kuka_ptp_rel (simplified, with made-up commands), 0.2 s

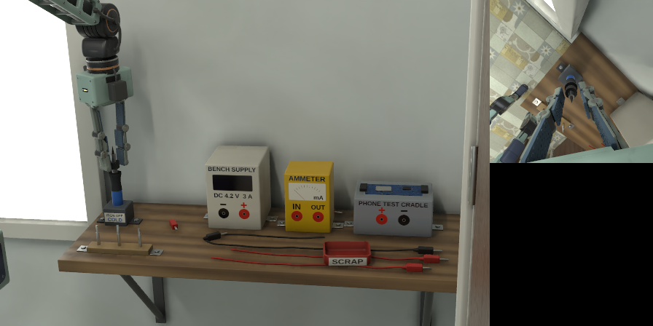R joints -10 56 -15 64 14 61 112, 673 18 143, 2 -1 -100, 89 -46 2, 30. Torso joints 413. Base. Camera -754 -712 664, 90 28 -33, 29 -96 -4

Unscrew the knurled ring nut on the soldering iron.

PTP_REL {A1 -0.79, A2 0.27, A3 -1.55, A4 -0.21, A5 1.30, A6 0.40, A7 6.96}
GRIP(30.9)
